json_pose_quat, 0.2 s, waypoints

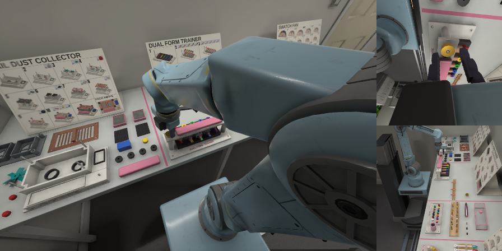R 309 94 126, 0 -1 -100, 96 29 0, 36. Base. Camera 12 155 502, 61 -26 -75, -38 -92 0
{"arm": {"position": [0.309, 0.094, 0.126], "rotation": [0.003, 0.596, 0.803, -0.001], "gripper": 0.036}, "base": [0.000, 0.000, 0.000]}

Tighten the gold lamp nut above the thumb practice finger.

{"arm": {"position": [0.310, 0.092, 0.119], "rotation": [0.003, 0.541, 0.841, 0.000]}}
